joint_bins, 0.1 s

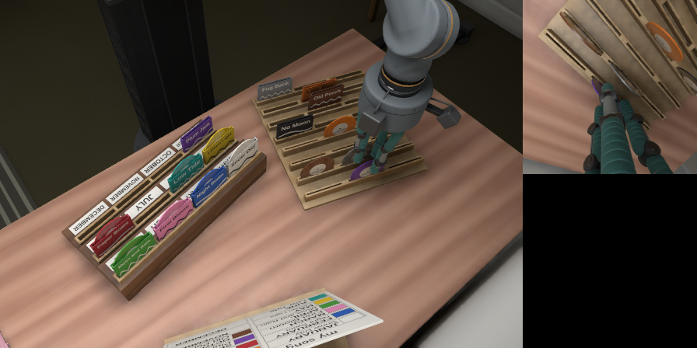R joints -1 -3 65 74 -13 49 99, 669 35 80, -1 -1 -100, -95 30 1, 26. Torso joints 858. Base. Camera 922 -416 764, -43 33 -84, 61 79 0

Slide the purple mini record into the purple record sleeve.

128 128 130 127 128 127 128 51 128 128 128 128
